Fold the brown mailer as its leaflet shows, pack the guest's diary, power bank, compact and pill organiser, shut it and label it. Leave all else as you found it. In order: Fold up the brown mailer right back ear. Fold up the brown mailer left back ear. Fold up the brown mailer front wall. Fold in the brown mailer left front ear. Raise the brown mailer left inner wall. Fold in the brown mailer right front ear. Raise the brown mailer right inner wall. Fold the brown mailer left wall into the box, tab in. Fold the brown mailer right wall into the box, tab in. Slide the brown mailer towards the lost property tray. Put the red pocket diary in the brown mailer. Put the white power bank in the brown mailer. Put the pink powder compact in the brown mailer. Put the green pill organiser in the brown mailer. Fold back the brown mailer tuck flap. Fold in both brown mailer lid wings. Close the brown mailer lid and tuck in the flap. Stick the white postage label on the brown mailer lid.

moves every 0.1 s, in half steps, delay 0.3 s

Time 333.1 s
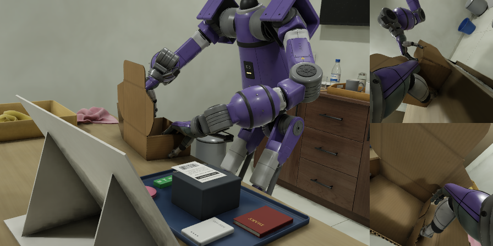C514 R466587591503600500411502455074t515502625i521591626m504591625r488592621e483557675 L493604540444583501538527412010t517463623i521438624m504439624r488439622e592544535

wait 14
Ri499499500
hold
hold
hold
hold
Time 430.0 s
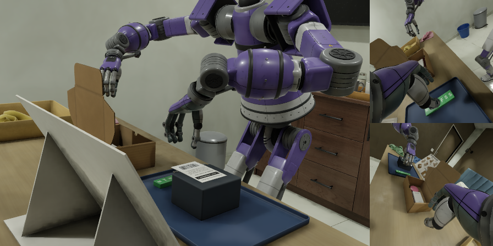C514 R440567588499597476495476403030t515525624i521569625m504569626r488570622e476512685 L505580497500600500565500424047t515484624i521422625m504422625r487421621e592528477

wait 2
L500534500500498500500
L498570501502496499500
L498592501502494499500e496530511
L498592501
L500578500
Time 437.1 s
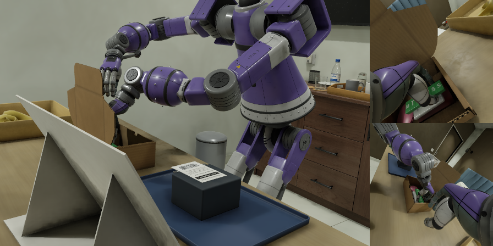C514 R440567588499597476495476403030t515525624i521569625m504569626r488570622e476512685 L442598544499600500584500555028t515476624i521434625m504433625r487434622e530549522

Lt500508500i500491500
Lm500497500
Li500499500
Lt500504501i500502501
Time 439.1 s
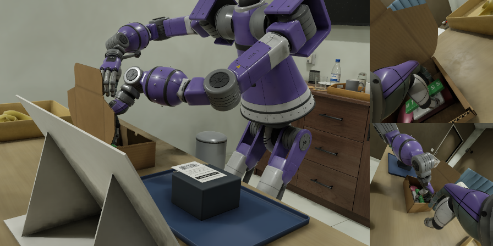C514 R440567588499597476495476403030t515525624i521569625m504569626r488570622e476512685 L442598544500600500583500555051t515487624i521421626m504420625r487421622e530550522

L503464501t500496500
R499496498500502500500t500498500i500502500m500502500r500502500 L503432501500502500500i500503500m500503500r500503500
R496478482498510501500 L507416497500508500500t500495500i500505500m500505500r500505500
R494458463495520503500 L514424491500516500500t500495500i500506500m500505500r500506500e501474460
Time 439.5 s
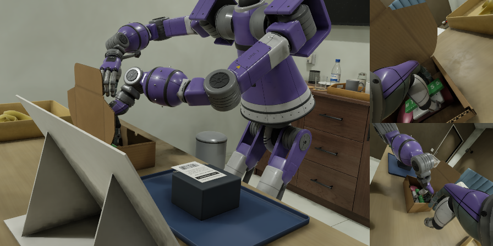C514 R440567588499597476495476403030t515525624i521569625m504569626r488570622e476512685 L442598544500600500583500555054t515490624i521421626m504421625r487420622e530550522

R493442448493528503500 L518450483500526500500t500495500i500506500m500505500r500506500
R492432440493532503500 L523482474499534498500t500495500i500506500m500505500r500506500
R490426436492534502500 L523498469499538498500t500496500i500506500m500505500r500506500
R489426434490534502500 L523502469502538499500t500496500i500507500m500505500r500506500
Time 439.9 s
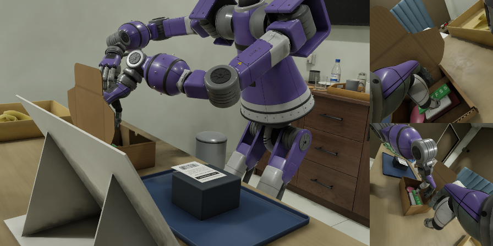C514 R439563584496597474489474404033t515523624i521571625m504571626r488571622e475512684 L444583544499600500586501550044t515484624i521426626m504426625r487425622e530546516

R487430435491536504500 L524502471502538499500t500495500i500507500m500505500r500506500
R487432435491536504500 L524502471500538500500t500495500i500507500m500505500r500506500
R489438428493536503500 L523500469500538500500t500495500i500507500m500505500r500506500
R490448423493534503500 L521502470502538499500t500495500i500507500m500505500r500506500
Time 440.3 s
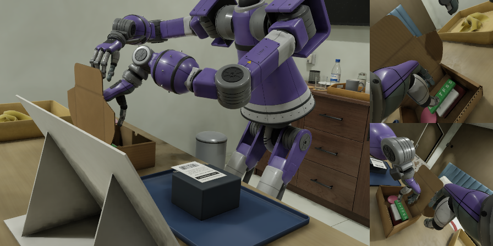C514 R437548571488595471468469411033t515523624i521571626m504571626r488572622e470516678 L448581538500600500596500527031t515479624i521434626m504432625r487433622e537544506

R491458414493534503500 L521502470502538499500t500495500i500507499m500505500r500506499
R491468409494536505500 L524502471500538500500t500495500i500507499m500505500r500506499e530480464
R491478405496536506500 L524500471500538500500t499495500m500505500r500506500
R493484404496534506500 L523500469502538499500t499494500m500505500r500505500
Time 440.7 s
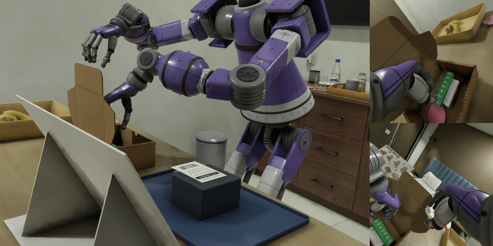C514 R434535556479593470447463424033t515523624i521571626m504571626r488572622e462524661 L453581532500600500600500499018t515473625i521442626m504438625r487440622e544543497

R493490415495528504500e493500386 L523500469502538499500t500494500m500505500
R494494435497522504500 L523500469500540500500t500494500m500505500
R496498467 L522500472500538500500t500494500
R499500487501504502500 L522500472500538500500t500494500
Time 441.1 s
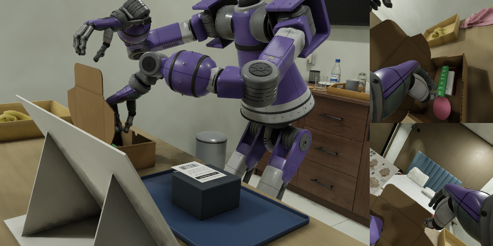C514 R432529537468591472431458441033t515523624i521571626m504571626r488572622e456528634 L458582526500600500596500472005t515467625i521449625m504445625r487448622e550539491

L524500471500540500500t500495498i499502499m500502499
L524502471500540500500t501489496i499507498m500503498
L524502471499538498500t501489496
L522500472499538498500t501496499i500503499m500501500
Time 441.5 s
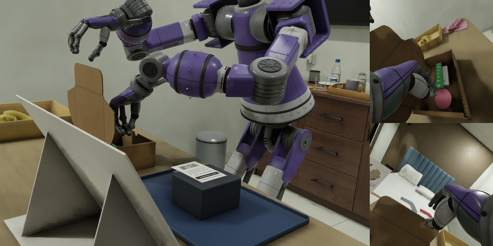C514 R431528529464590475426456448033t515523624i521571626m504571626r488572622e456527622 L463581520499600500585501447000t515460625i521449625m504449626r487449621e554537487

L519500475500532500500t501497499i500503499
L516500482500526500500
L510500489500514500500
hold
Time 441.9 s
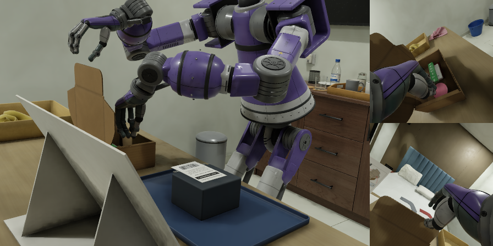C514 R431528529464590475426456448033t515523624i521571626m504571626r488572622e456527622 L468582514500600500567500426000t514458624i521449626m504451625r487449621e555535486

hold
hold
hold
hold
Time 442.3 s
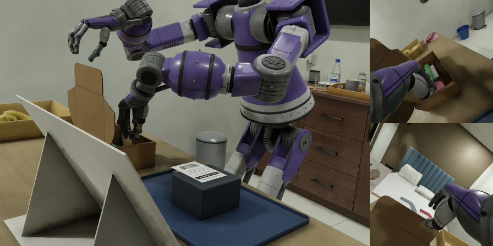C514 R431528529464590475426456448033t515523624i521571626m504571626r488572622e456527622 L470582511499600500558501418000t515459624i521449626m504451625r487449621e555535486

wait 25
R502524499500498500500t500503500i500497500m500497500r500498500 L499514498499500498500
R504546498t500505500i500495500m500494500r500495500 L499526498
R502554499500498500500t500505500i500494500 L500530500
R499540498t500504500i500494500m500494500r500495500 L500524500
R500522500t500504500i500494500m500494500r500495500 L501516502
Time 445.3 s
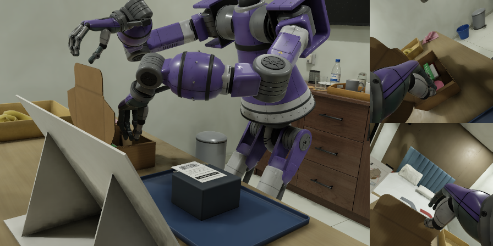C514 R431531528464590475427456448030t515524624i521570626m504569626r488570622e456528622 L470583511500600500558500419000t515459624i521449626m504451625r487449621e555535486

R500510500t500504500i500494500m500494500r500495500 Lm500499501
Rt500504500i500494500m500494500r500495500 Lt502489496i499506497m501500500
Rt500504500i500494500m500494500r500495500 Lt502481493i499510496m500502500
Rt500504500i500494500m500494500r500495500 Lt503480491i499511495m500503499
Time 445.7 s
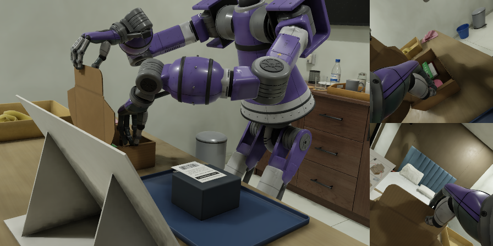C514 R432538529464590474427456447017t515530624i521562626m504561626r488564622e458533624 L470586512499600500558500418000t515460624i521450625m504453623r487449621e554537487

Rt500504500i500494499m500494499r500495500 Lt503481492
Rt500505500i500495499m500495499r500495500
Rt500503500r500495500 Lt502484494i497509496r500504500
Rt501507498i500496499m500498499r500492500 Lt502490497i498506498m500501501
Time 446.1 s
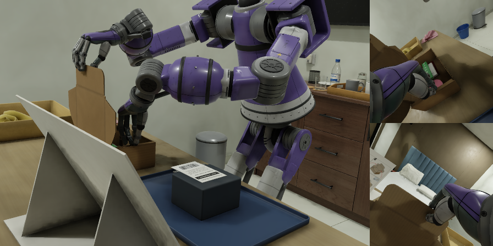C514 R432539528464590474427456447005t515535624i521555626m504554626r488557622e458533624 L470586512499600500558500418000t515457624i522451625m504453623r487449621e554537487

R499500498t502515495i499492497m500496498r500497499 Lt501494498i498503499m500499501r501499500
Rt502521491i499490495m500495496r501496498 Lt502493497i499505498
Rm500495497r501495498
Rt502521492i499489496m501493497r501496498 Lt502489497i499506498
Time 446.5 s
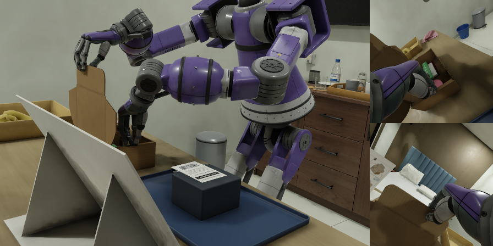C514 R432538528464590474427456447001t515536625i521552625m504552626r487552623e458533624 L470586512499600500558500419000t514458624i521450625m504453623r487452621e554537487

R496498497t502520492 Lt502488496i499507497m500500501
Rr501495498 Lt502487496
Rm500494497r500496498
Lt503485494i500509496m500501500
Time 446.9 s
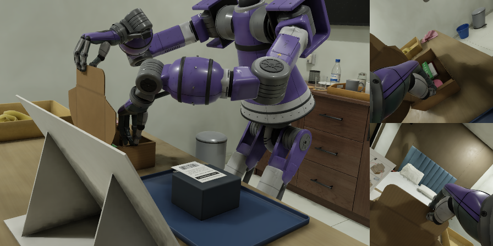C514 R431539528464590475427456447000t515537624i521551625m504551625r488552622e458533624 L470586512499600500558500418000t514458624i521450625m504453623r488449622e554537487

hold
R503500501494500507500 Lt503484493i499510496
R510502507485500520500 Lt503483493i498510496m501502500
R515506513479500530500 Lt502485494i498509496m500501500
R520508515478502533500e516534539 Lt502489496i498507497
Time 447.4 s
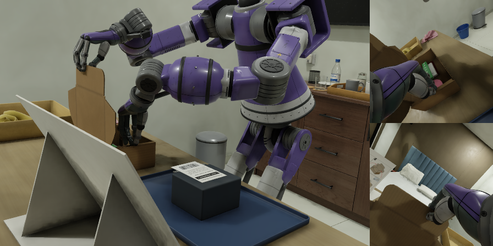C514 R431538528465590475427456447000t515537624i521551625m504551625r487552622e458533624 L470586512499600500558500418000t514457624i522450625m504453623r488449622e554537487

R520510515477502531500 Lt502488495i499508497
R520514515477500531500 Lt502486494
R523520516478500533500 Lt503485494i499510496
R524526518478502533500 Lt503484494
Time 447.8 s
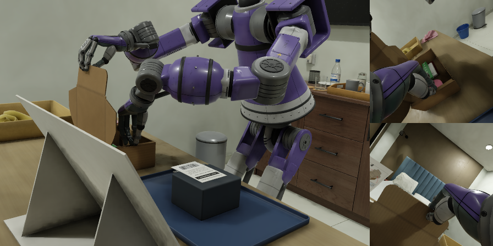C514 R434539530450579464436438454000t515537624i521551625m504551625r487552622e461539630 L470586512499600500558500418000t514457624i521450625m504453623r488449622e554537487

R521534517478502533500 Lt503483493i498510495
R518540514478500533500e535540528 Lt503482492i498511495m501502499
R514546511478500533500t502519493i498487495r501494497e532534521 L502512499501500497500
R511548508477500531500 Lt503483493m501504500r500502500
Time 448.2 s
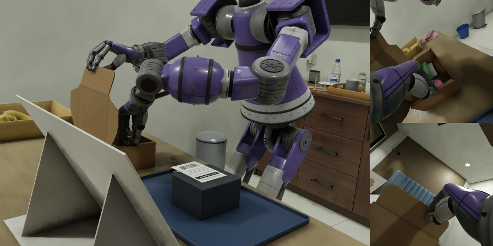C514 R438540533434559453452419466000t515537624i522552626m504551626r487553622e466547638 L470586512499600500558500419000t514457624i522450625m504453623r488449622e554537487

R507548506479502530500 Lt502489496i499509497m500502501r500504500
R498550501479502530500 Lt502495498i500506498m500501501
R492550497477500531500 Li500505498m500498501r500498500
R488552493477500531500 Lt501493498
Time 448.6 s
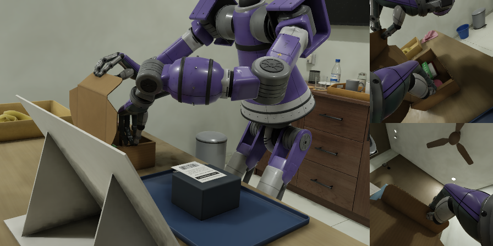C514 R442545536424533445473406481000t515538624i520551626m504551625r487552622e473554642 L470586512500600500558500419000t514456623i521450625m505453623r488450622e554537487

R485550492480500527500i500489495r501497499 Lt501490497i499505498m500499501
R483550488481500526500 Lt501489496i499506497
R486540489487500519500 Lt502488495i499507497
Lt502487495i499508497
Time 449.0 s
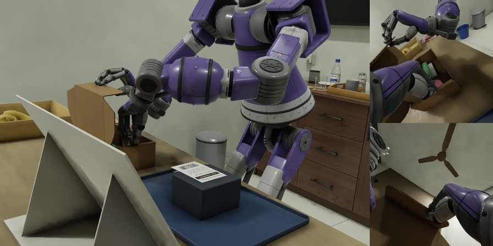C514 R442553536419506441495400497000t515538624i520551625m504551625r487551621e477559638 L470586512500600500558500418000t515458624i522450625m505453623r488450622e554537487

Lt502486495m500501500
Lt502486494i498509496
Lt502485494i498510496
Rt501511497i499495498m500497499r500499500 Lt502487495i499508497
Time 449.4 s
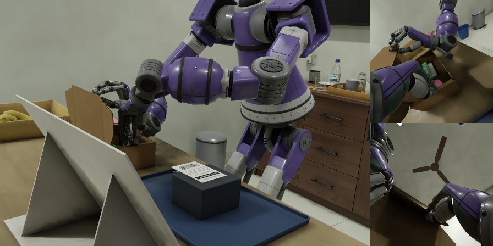C514 R440559534420488442510401506000t515537624i522550625m504551625r488550621e479562630 L470586512500600500558500418000t515457624i522450625m505453623r488449622e554537487

R496508497t501500500i500499500m500499500r500499500 Lt501493498i499506498m500500501r500504500
Rt500499500i500501500m500501500r500501500 Lt501494498i499504498m500498501r499500500
R496506497499500498500t500499500i500501500m500502500r500502500 Lt501493498i499505498m500499501r500499500
Rt500499499i500502499m500502499r500502499 Lt502491497
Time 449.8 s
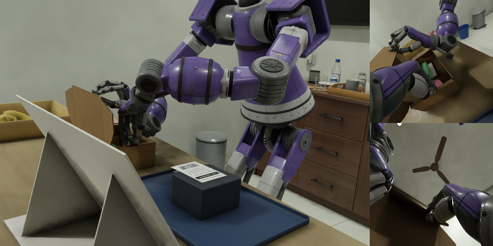C514 R440559534420489442509401506000t515536625i521551625m503551625r487550621e479562630 L470586512500600500558500419000t515457624i522450625m504453623r488449622e554537487

Rt500497499i500502499m500502499r500503499 Lt502490497i499506498
Rt500492500i500512500m500511500r500513501 Lt502489496i499507497m500500501
Rt500490500i500516499m500514499r499517501 Lt502488496i499508497
Rt500494500i499515498m501515499r500515500 Lt502487495
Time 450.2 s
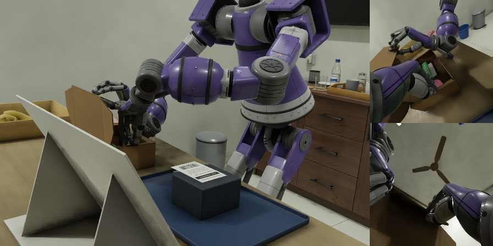C514 R440559534420489441509401507005t515535624i522554626m503554625r487553621e479562630 L470586512500600500558500418000t515457624i521450625m504453623r488449622e554537487

Rt500498500i499509498m502509499r501508499 Lt502486494i499509496m500501500
Rr501500500 Lt502487495
Ri499500500m501500500r501497500 Lt502485494i499510496
Ri500495501m500498501r500495500 Lt502486494m500502500r500504500
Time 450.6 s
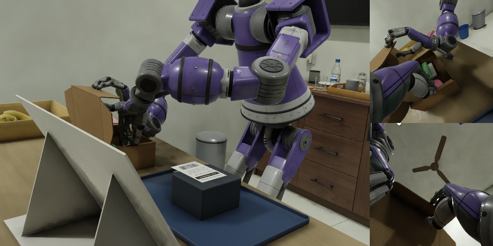C514 R440559534420489442509401507031t515526624i521572624m504571624r487571621e479562630 L470586512500600500558500418000t515457624i521450626m504453623r488449622e554537487

Ri500494502m499495501r500495500 Lt501492497i499507498m500501501
Rm499495501r500495500 Lt501495498i498505498m500500501
Ri500495500m499496500r500495499 Lt501494498i498504498m500498501r500497500
Ri500496500m500497500 Lt501492498
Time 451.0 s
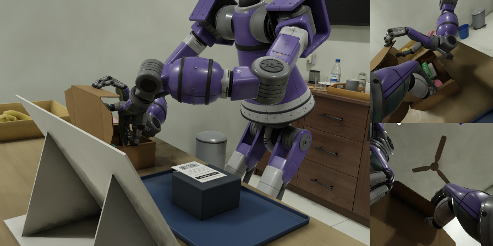C514 R440559534420489442509401507031t515526624i521572624m505573625r488571622e479562630 L470586512500600500558500418000t515457624i522450625m504454623r488451622e554537487

Rm500497500 Lt502491497i500506498m500499501
Lt502490497
Ri501498500 Lt502489496i499508497
R508494512504500494500
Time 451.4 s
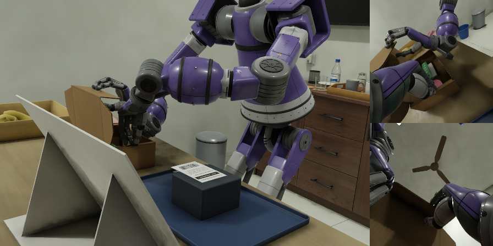C514 R440559534420489442509401507027t515526624i521568626m504568625r487567621e479562630 L470586512500600500558500418000t514458624i521449625m504453623r488450622e554537487

R525482535510502484500i500498499
R536470554518502476500e493482589 Lt502487495
R543462564520500471500 Lt502486494i499509496m500501500
R533460555521498468500m500501500r500501500 Lt502485494i499510496
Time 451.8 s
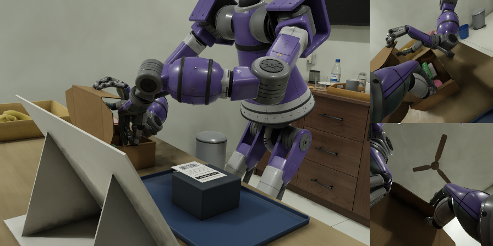C514 R441558535419492441506400505026t515526624i522567626m504567626r487566621e479562631 L470586512500600500558500418000t514457624i521450626m504453623r488449622e554537487

R512464541521498468500i500501500 Li499511496m500503500r500504500
R492468526518498467500r500502501 L502496495502498499500t502487495i499509497m500500501r500502500
R482474517518498467500 L503466492504494498500t501499498i500498499m500492502r499494500e507482488
R476474515517498466500i500501500 L505450487510486498500t501512500i500487501m499483502r499481502e514478482
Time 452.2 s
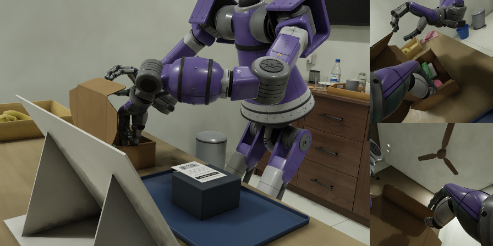C514 R448552548420519442484402490025t515526624i521565625m504567625r487566621e479558650 L470586512500600500558500418000t514457624i521450626m504453623r488449622e554537487

R476474515517498466500 L509458481516478497500t501517501i501485500m500480502r500486500
R478476515517498466500e468448517 L511480475521474497500i500487500m500487501r501492499
R478474515519498465500 L511486473523472498500m500495500r501496498
R475476514519498465500 L511486473523470498500m500499499
